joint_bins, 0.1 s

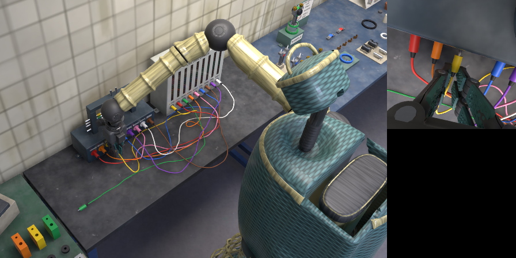R joints 110 -2 56 87 -64 -59 77, 702 225 883, -1 0 -100, -3 -100 0, 12. Torso joints 642. Base. Camera -266 881 2312, 44 -51 -74, -70 -71 7

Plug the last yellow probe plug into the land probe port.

127 128 128 126 129 127 126 14 128 128 128 128
